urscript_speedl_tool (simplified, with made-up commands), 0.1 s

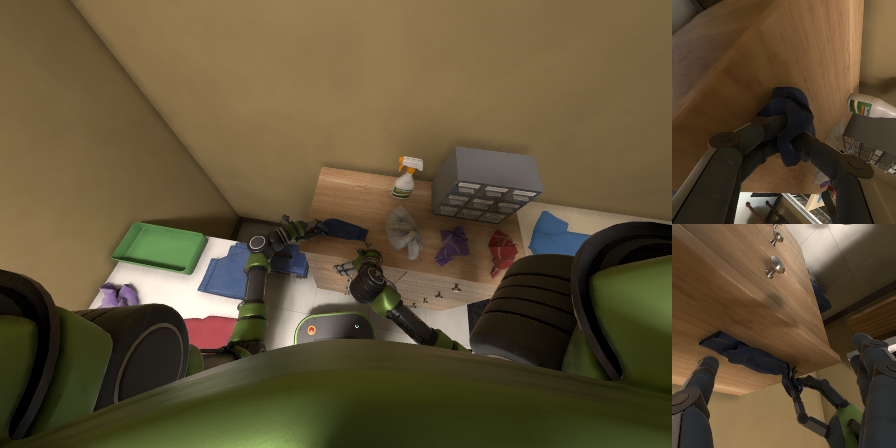R 62 776 265, -33 85 42, -75 3 -66, 126, tips 0 -75 145, 12 74 146, -12 74 147. L -75 805 390, 62 67 41, 56 -74 37, 0, tips 0 12 145, 12 -5 146, -12 -5 146. Base. Camera 1015, 0 89 46, 100 0 0

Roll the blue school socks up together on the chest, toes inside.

right: speedl(in_tool([0.000, 0.000, 0.000, 0.00, 0.00, 0.00]), a=5)
right: rq_move(0)
right: set_thumb([0.000, 0.000, 0.000])
right: set_index([0.000, 0.000, 0.000])
right: set_middle([0.000, 0.000, 0.000])
left: speedl(in_tool([-0.002, -0.026, 0.011, 0.00, 0.00, 0.00]), a=5)
left: rq_move(255)
left: set_thumb([0.000, 0.000, 0.000])
left: set_index([0.000, 0.000, 0.000])
left: set_middle([0.000, 0.000, 0.000])
set_base([0.000, 0.000, 0.00])
